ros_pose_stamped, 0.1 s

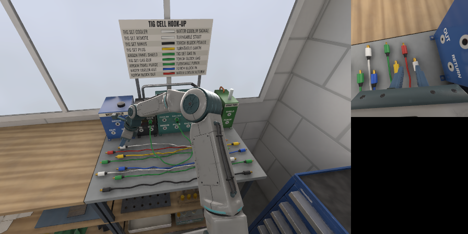R 604 315 74, 7 49 -87, 99 -14 0, 28. Base. Head -11 37. Camera 9 134 654, 79 -15 -60, -18 -98 0
pose: {position: {x: 0.6038, y: 0.3145, z: 0.0742}, orientation: {x: -0.729, y: -0.634, z: -0.193, w: 0.170}}
gripper: {position: 0.0281}
base: {forward: 0.0000, left: 0.0000, turn_left: 0.000}
head: {pan: -0.185, tilt: 0.641}

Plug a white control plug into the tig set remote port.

pose: {position: {x: 0.6219, y: 0.3179, z: 0.0469}, orientation: {x: -0.727, y: -0.637, z: -0.192, w: 0.170}}
base: {forward: 0.0001, left: 0.0000, turn_left: 0.000}
